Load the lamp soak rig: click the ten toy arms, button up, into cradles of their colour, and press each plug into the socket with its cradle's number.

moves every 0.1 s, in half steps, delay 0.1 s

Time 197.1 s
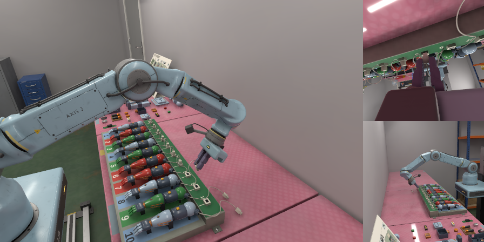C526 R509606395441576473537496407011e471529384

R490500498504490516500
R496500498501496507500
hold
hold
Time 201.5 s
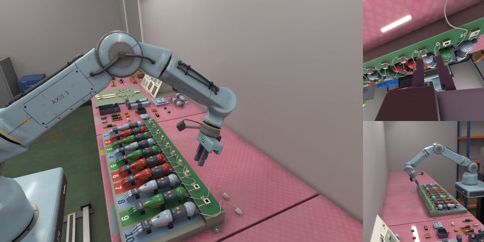C526 R511600394464591479527489404023e463512383

R526482489491524473500
R526482487491524473500
R524482488492522472500
R524484488492522474500
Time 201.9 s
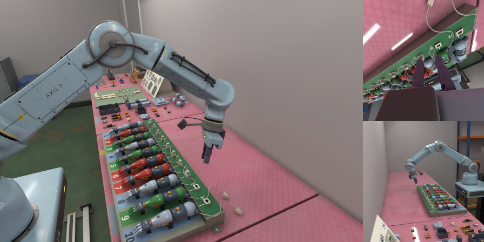C526 R517596391480595477506478403023e459507384

R526486489492522474500
R526494489491524473500
R524506488491524473500
R526524489492522474500
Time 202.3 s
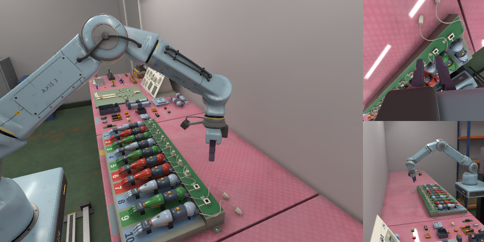C526 R523593388495596473484473405023e455505387

R526538487492522474500
R524548488491522473500
R524554488491522473500
R524556488491524473500
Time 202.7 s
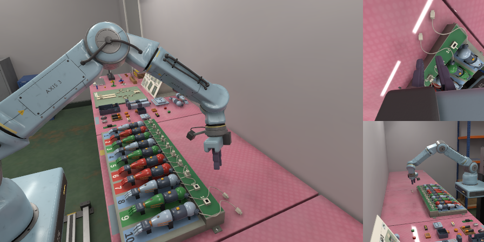C526 R528601385509594466462472412023e455510393

R523552486492522474500
R520548489494520476500
R516536491493516481500
R511524495496510487500
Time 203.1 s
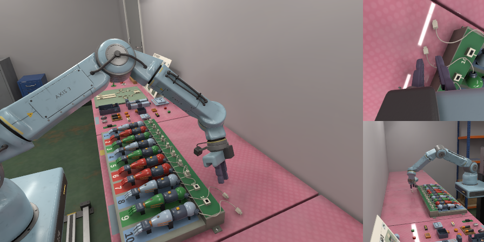C526 R533612383520588458443476422023e455521402

R506512497
hold
hold
R497518497500500506500
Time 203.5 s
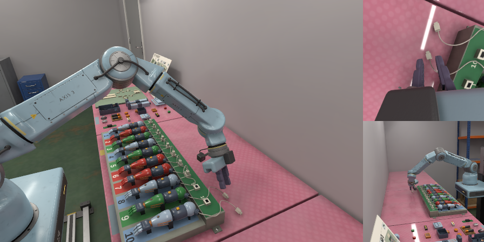C526 R535616382523586455438478425023e455525404

R495534491501500510500
R495536489501500507500
R492528491501500504500
R496516496
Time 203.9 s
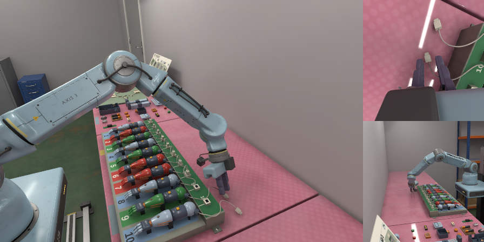C526 R534621380519588456439475425023e458528403

hold
R500500500
R499500501500500500477
R500500500
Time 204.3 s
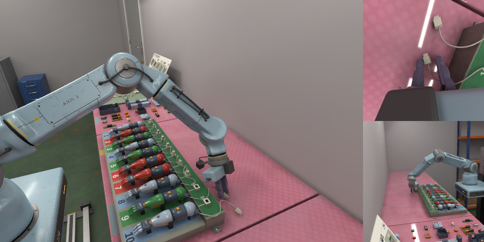C526 R533623380518588456439475424023e459529403

hold
hold
hold
hold
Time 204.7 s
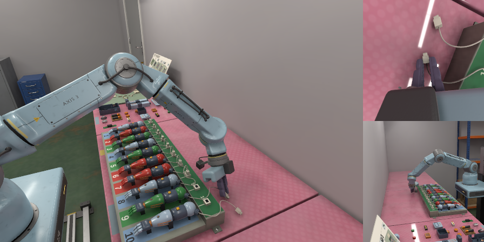C526 R533623380518588456439475424011e459529403

hold
hold
R501482504
R504464507501496504500
R500460508504490513500
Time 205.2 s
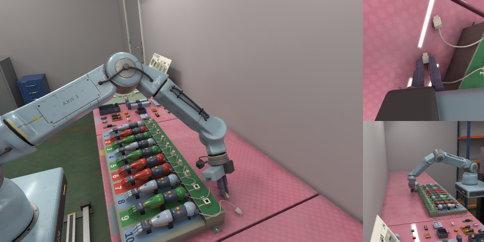C526 R533622380518588456439475424010e458528403

R494468506506484524500
R489476503508482528500
R487482501509480530500
R487482504511478531500
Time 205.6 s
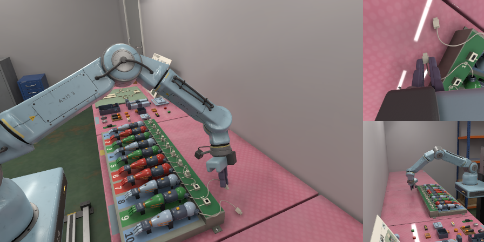C526 R532615381509592462452470418010e460521396

R486482502509480530500
R487482501509480530500
R487482501509480530500
R487484501509480530500
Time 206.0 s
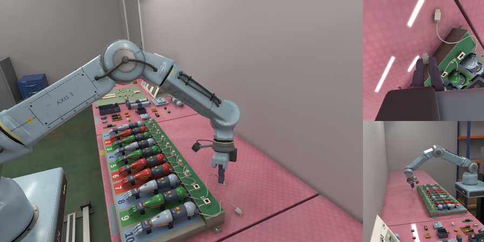C526 R529611382493595469473468409010e464519388

R484484501509480530500
R483490500511480531500
R480492497511478531500
R479496495509478530500
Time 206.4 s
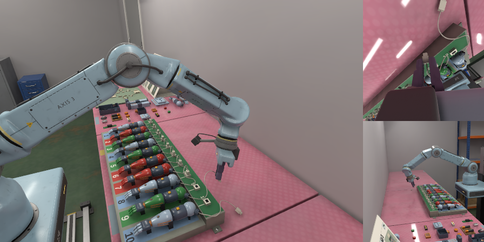C526 R525607382473593474497473404010e469521381

R477498497509480530500
R477500497509480530500
R476498495509480530500
R477498497509480530500
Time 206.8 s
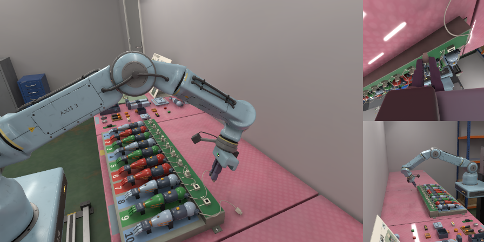C526 R520607381457587476518482403010e472524377

R477500497508480531500
R479498495509480530500
R480496494509482527500
R485498495507486521500
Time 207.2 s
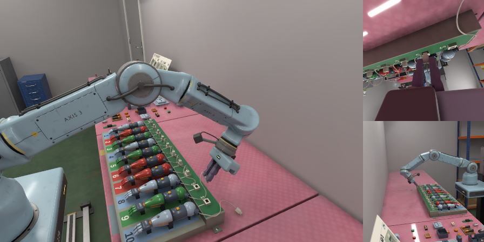C526 R516606380442578474535495407010e475529376

R490500498504490513500
R494500500
R499500499500498503500
R500500500
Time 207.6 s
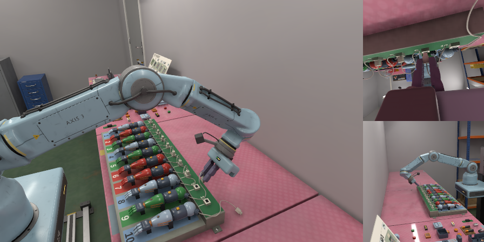C526 R514606380438573473541501409010e475531376

hold
hold
R493500496
R485502493
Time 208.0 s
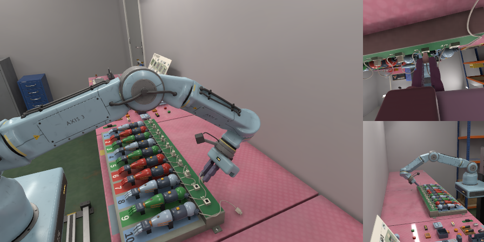C526 R514606380437573472541501409010e476531376

R480502491500502497500
R480502491
R485502493
R492504497
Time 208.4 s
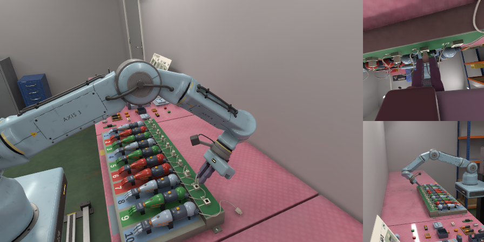C526 R510606378438573473541500409010e474526375

R496506498
R499508499
R500510500
R500512500
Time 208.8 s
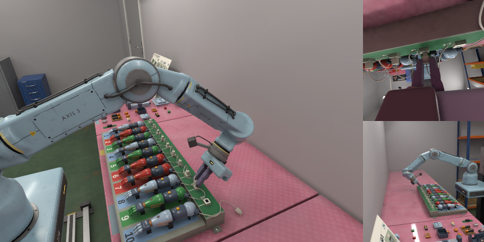C526 R509608378438574473541500409010e474526375

R499514499
R496518498
R496516498
R496516498
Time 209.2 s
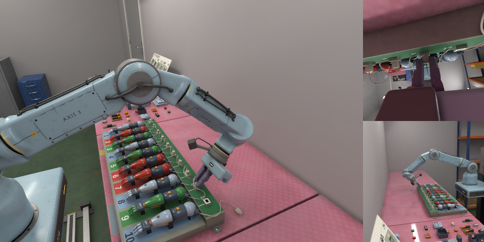C526 R509609378438574473541500409010e474527375

hold
hold
R499508499500500500500
R500500500
R500498500
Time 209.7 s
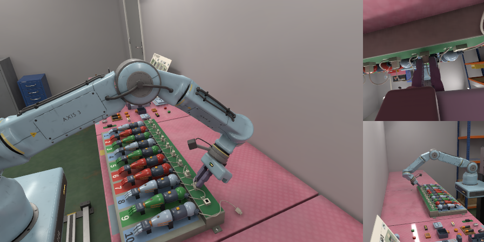C526 R509609378438574472540500409010e474527375

hold
hold
R500498500500500500512
hold
hold
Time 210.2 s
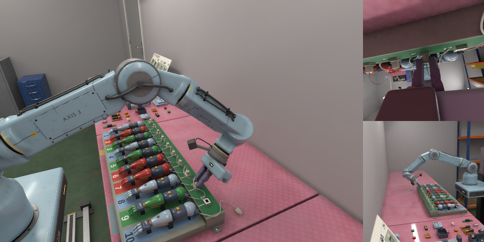C526 R509609378438574473540500409013e474526375

hold
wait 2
R500498503
R501496507
R504494507503500494500
